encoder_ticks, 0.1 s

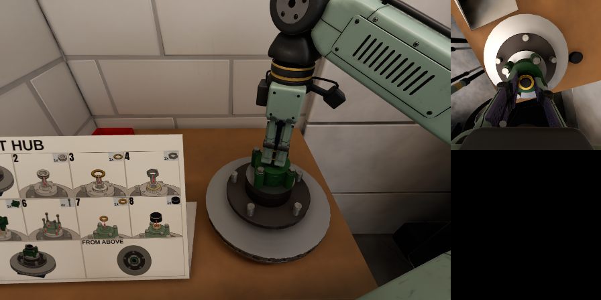R joints 75 111 -55 113 125 -111 -25, 569 -74 217, 0 0 -100, 97 -25 0, 30. Torso joints 600. Base. Camera 241 5 489, 76 5 -65, 7 -100 0
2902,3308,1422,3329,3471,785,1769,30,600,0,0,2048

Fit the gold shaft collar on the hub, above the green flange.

2902,3308,1422,3329,3470,785,1769,40,600,0,0,2048
